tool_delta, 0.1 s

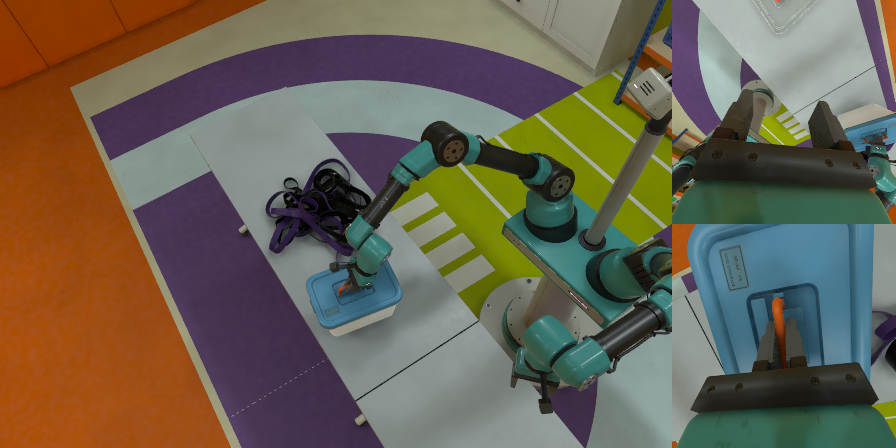R -112 1612 785, -47 86 -18, -35 1 94, 9. L 324 1311 374, -1 98 -17, -96 4 28, 70. Camera 1805, -8 84 54, 100 10 0

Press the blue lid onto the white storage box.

R497500504500500500492 L500500500
